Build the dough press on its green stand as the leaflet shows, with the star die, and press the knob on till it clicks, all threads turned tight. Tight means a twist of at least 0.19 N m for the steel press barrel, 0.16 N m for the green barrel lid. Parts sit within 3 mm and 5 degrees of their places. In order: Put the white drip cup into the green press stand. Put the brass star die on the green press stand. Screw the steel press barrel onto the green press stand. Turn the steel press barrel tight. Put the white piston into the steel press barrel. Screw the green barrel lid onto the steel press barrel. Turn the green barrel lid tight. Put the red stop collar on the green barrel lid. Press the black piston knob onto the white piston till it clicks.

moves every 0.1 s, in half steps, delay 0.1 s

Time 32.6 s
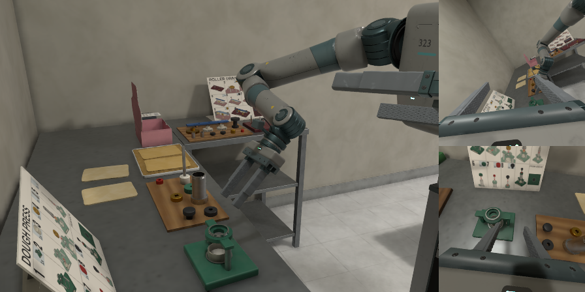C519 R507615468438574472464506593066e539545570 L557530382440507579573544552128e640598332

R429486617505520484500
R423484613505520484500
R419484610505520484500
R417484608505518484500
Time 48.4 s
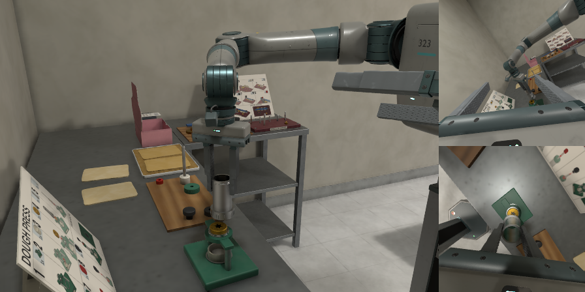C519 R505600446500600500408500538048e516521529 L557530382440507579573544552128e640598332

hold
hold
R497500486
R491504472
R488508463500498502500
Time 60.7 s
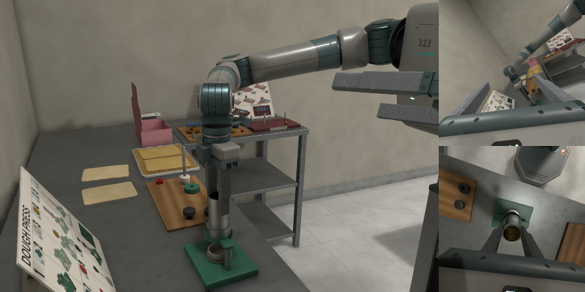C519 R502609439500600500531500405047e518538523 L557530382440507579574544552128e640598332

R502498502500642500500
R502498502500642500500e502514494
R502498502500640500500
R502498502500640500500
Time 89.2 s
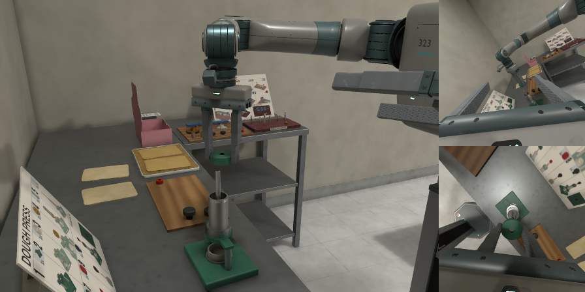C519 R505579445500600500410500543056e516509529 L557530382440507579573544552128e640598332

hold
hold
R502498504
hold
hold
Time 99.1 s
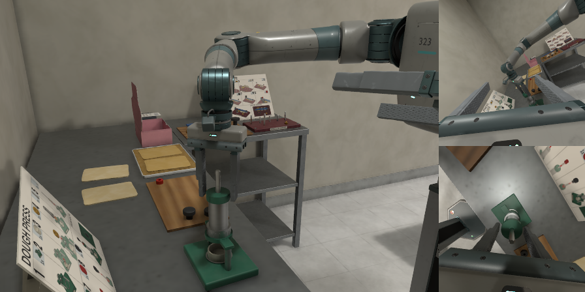C519 R502601440500600500406500534068e515520523 L557530382440507579573544552128e640598333

R502498502500500500460
R502498502500502500460
R502498502500502500460
R502498502500500500490
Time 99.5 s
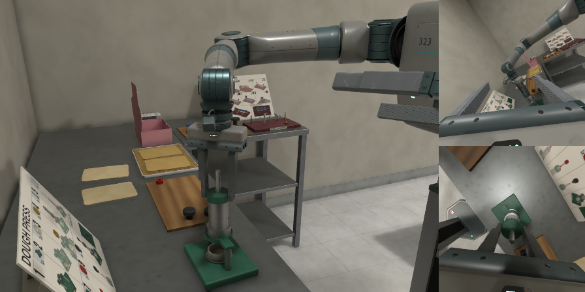C519 R502601440500600500406500534056e515520523 L557530382440507579573544552128e640598333

R502498502500508500490
R502498502500544500490
R502498502500588500500e500504498
R502498502500622500500
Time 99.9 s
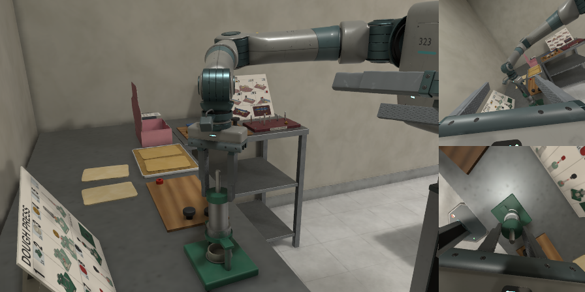C519 R502601440500600500415500552056e515521523 L557530382440507579573544552128e640598333

R502498502500638500500e500504498
R500498502500642500500
R500498502500642502500
R500498502500642502500e500506498
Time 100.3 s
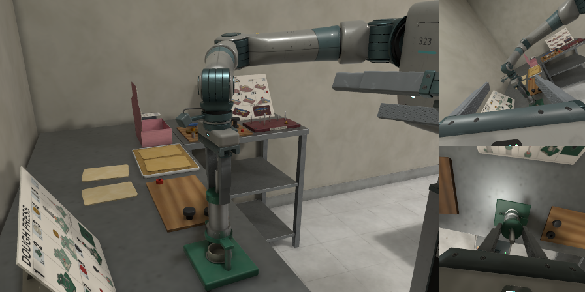C519 R502601439500600500478500597056e515522523 L557530382440507579573544552128e641598333

R500498502500642502500
R500498502500642502500
R500498504500642502500e500506500
R500498504500642502500
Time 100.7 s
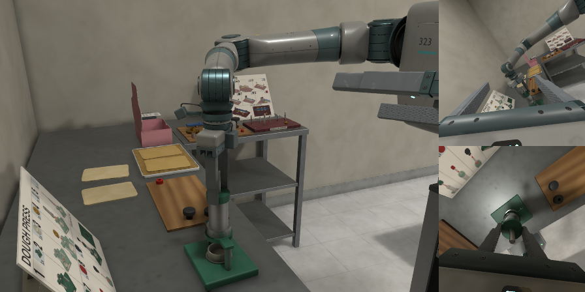C519 R502601439500600500555500583056e516523523 L557530382440507579573544552128e640598333

R500498504500642500500e500504500
R500498504500642502500
R502498504500642502500
R502498504500642502500e500506498
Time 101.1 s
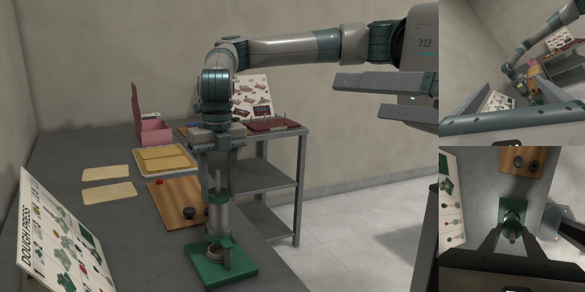C519 R502601439500600500599500517056e516524523 L557530382440507579573544552128e640598332

R502498504500642502500
R502498504500642502500
R502498504500642502500e500504498
R502496504500642502500
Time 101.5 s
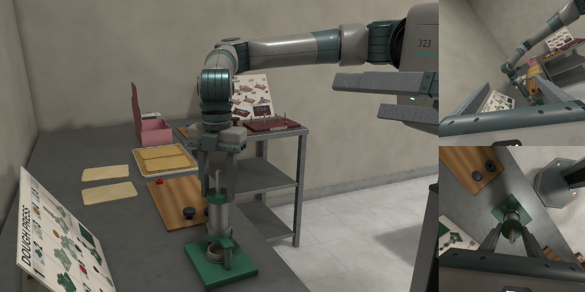C519 R502601439500600500580500440056e516525523 L557530382440507579574544552128e640598332

R504496504502642500500
R504496504502642500500
R504496504502640500500
R504496504502640500500e500510494
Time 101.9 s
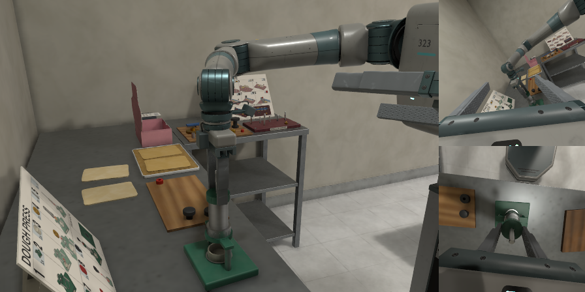C519 R502601439500600500521500402056e516526523 L557530382440507579573544552128e640598332

R504496504502642500500
R504496502500642500500e500506496
R504496502500642500500
R504496502500642500500
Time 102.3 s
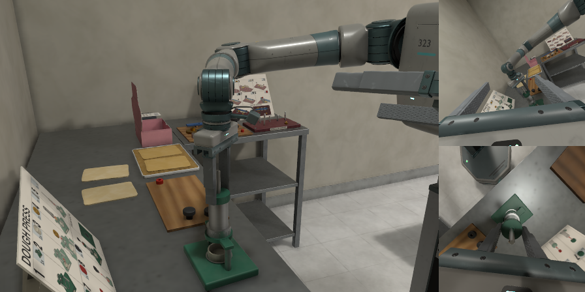C519 R502601439500600500436500423056e516528524 L557530382440507579573544552128e640598332

R504496502500634500500e500508494
R504496502500596500500
R502496502500552500500
hold
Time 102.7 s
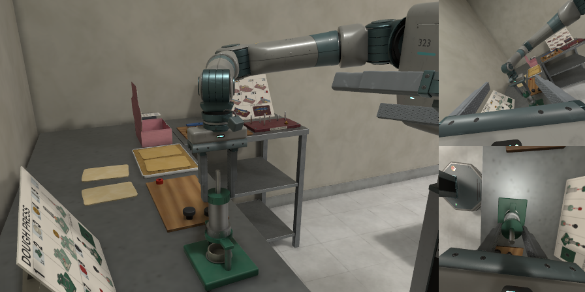C519 R502601440500600500403500474056e516529524 L557530382440507579573544552128e640598332

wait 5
R502494502
hold
hold
R502494502500500500512
hold
hold
hold
hold
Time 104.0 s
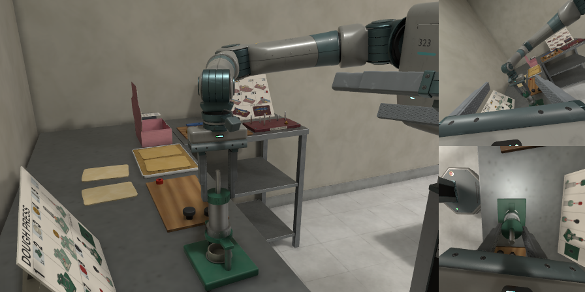C519 R502601440500600500403500476056e516529524 L557530382440507579573544552128e640598332

hold
hold
hold
R502500500500476500500
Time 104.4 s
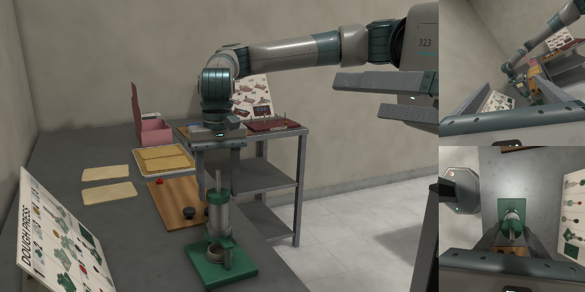C519 R502601440500600500403500476068e516529524 L557530382440507579573544552128e640598332

R502498500500434500500
R502498502500392500500
R502498502500368500500e498490496
R502498502502360500500
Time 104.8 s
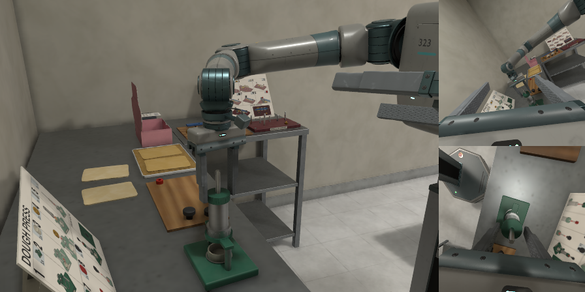C519 R502601440500600500426500433068e516529524 L557530382440507579573544552128e640598332

R502498502502360500500
R502498500500360500500e498490496
R504498502500358498500
R502498502500358500500
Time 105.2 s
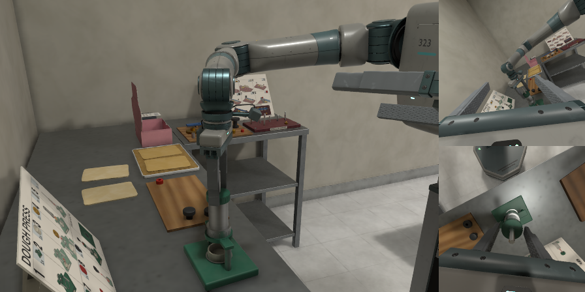C519 R502601440500600500497500400068e516527523 L557530382440507579573544552128e640598332

R502498502500358500500
R502498502500358500500e498490494
R502498502500358500500
R502498500500358500500
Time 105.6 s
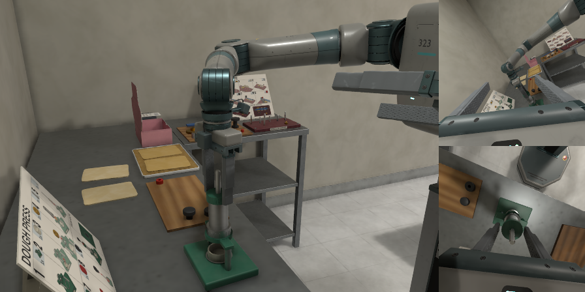C519 R502601440500600500571500429068e516525523 L557530382440507579573544552128e640598332

R502498500500358500500
R502498500500358500500e498490494
R502498502500360500500
R502498502500360500500
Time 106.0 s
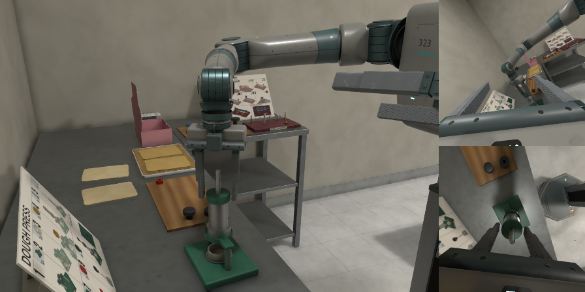C519 R502601439500600500600500503068e516524523 L557530382440507579573544552128e640598332

R502498502500358500500
R502498502500358500500e498494492
R502498502500358500500
R502498502500358500500
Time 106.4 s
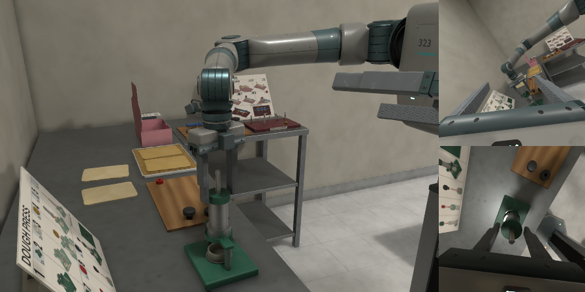C519 R502601440500600500567500574068e515523523 L557530382440507579573544552128e640598332

R502498500500358500500e498490494
R502498502500358500500
R502498502500358500500
R502496500500358500500
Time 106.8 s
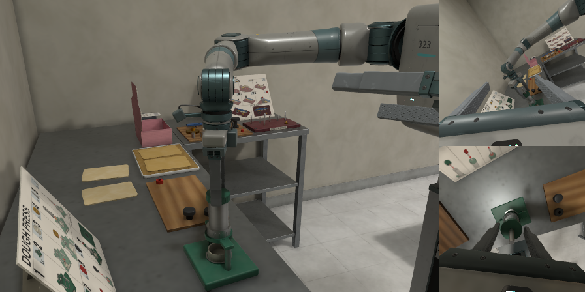C519 R502601440500600501492499600068e515521523 L557530382440507579574543552128e639599332

R502498502500358500500e500498498
R502498500500360500500
R502498502500360500500
R502498502500384500500
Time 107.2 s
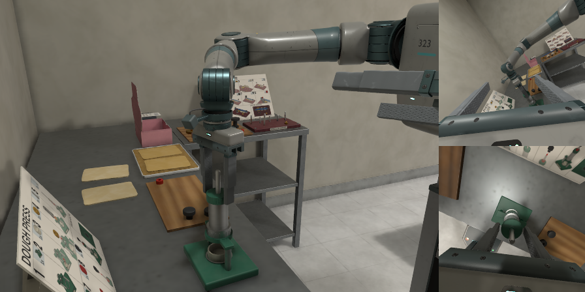C519 R502601440500600501429499570068e515521523 L557529382440507579573544552128e640598332

R502498502500426500500e500498500
R502498502500466500500
hold
hold
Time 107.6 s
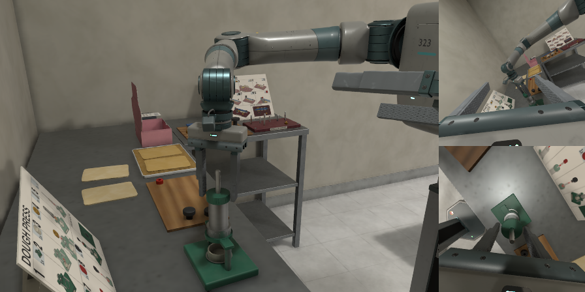C519 R502601440499600501406499534068e515520523 L557530382440507579573544552128e640598332

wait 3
R502500500
hold
hold
R502500502500500500460
R502500502500500500460
R502498502500500500460
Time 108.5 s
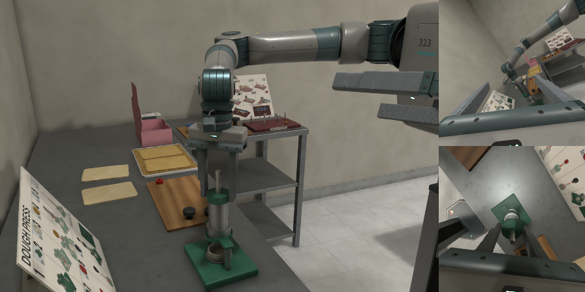C519 R502601439499600501406499534056e515520522 L557530382440507579573544552128e640598332

R502498502500500500490
R502498502500524500490
R502498502498566500490
R502498502498608500500e500504500
R502498502498630500500
